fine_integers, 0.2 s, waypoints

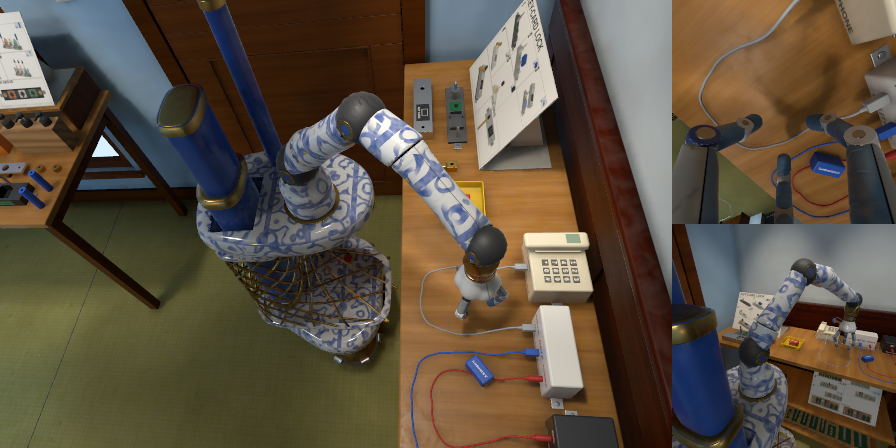R 474 -314 78, 0 0 -100, 42 -91 0, 57, tips 0 -36 147, 32 18 147, -32 18 147. Base. Camera 362 -739 1097, -18 52 -84, 98 8 -16
47440,-31384,7796,30677,6769,-15,5689,0,-3632,14675,3162,1837,14685,-3159,1817,14680,0,0,0

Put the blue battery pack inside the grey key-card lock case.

47399,-36781,7769,30313,8008,-30,5663,0,-3554,14671,3117,1798,14679,-3121,1818,14674,2,13,0
